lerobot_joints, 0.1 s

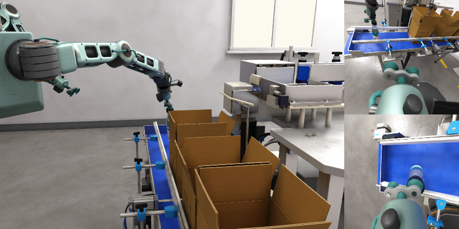R joints 96 -9 -17 33 -21 -34 -124, 812 -154 213, 42 7 -90, -42 -87 -27, 0. L joints 131 36 19 142 -20 18 87, 410 85 323, 36 -75 -55, -92 -38 -7, 40. Torso joints 626. Camera -417 -1115 578, 77 59 -25, 61 -79 0
{"right_j1.pos": 95.5, "right_j2.pos": -9.4, "right_j3.pos": -17.2, "right_j4.pos": 32.7, "right_j5.pos": -21.0, "right_j6.pos": -34.4, "right_j7.pos": -123.6, "right_grip.pos": 0, "left_j1.pos": 130.7, "left_j2.pos": 36.1, "left_j3.pos": 18.6, "left_j4.pos": 142.5, "left_j5.pos": -19.6, "left_j6.pos": 18.3, "left_j7.pos": 86.9, "left_grip.pos": 100, "t1.pos": 626.3}

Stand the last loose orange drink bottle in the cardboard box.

{"right_j1.pos": 105.1, "right_j2.pos": -11.3, "right_j3.pos": -17.9, "right_j4.pos": 44.9, "right_j5.pos": -23.3, "right_j6.pos": -30.5, "right_j7.pos": -121.1, "right_grip.pos": 0, "left_j1.pos": 130.7, "left_j2.pos": 36.2, "left_j3.pos": 18.6, "left_j4.pos": 142.5, "left_j5.pos": -19.6, "left_j6.pos": 18.4, "left_j7.pos": 86.8, "left_grip.pos": 100, "t1.pos": 626.5}
